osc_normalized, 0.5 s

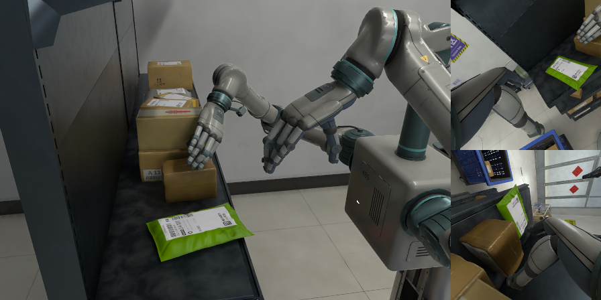R 558 -129 122, 67 1 -75, -11 99 -9, 93, tips 15 -12 121, 21 106 118, 4 108 122, -12 108 118, -28 103 97. L 397 201 263, 0 0 -100, -100 0 0, 93, tips 15 10 122, 21 -103 119, 4 -105 123, -13 -106 119, -28 -102 98. Camera 593 724 534, -12 -90 -43, -99 13 0

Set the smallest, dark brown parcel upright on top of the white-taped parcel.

[0.036, -0.002, -0.232, 0.000, 0.000, 0.000, -1.00, -0.001, 0.027, 0.007, 0.000, -0.043, 0.012, 0.000, -0.037, 0.006, 0.000, -0.037, 0.006, 0.000, -0.019, 0.013, 0.000, 0.000, 0.000, 0.000, 0.000, 0.000, -1.00, 0.000, 0.000, 0.000, 0.000, 0.000, 0.000, 0.000, 0.000, 0.000, 0.000, 0.000, 0.000, 0.000, 0.000, 0.000]
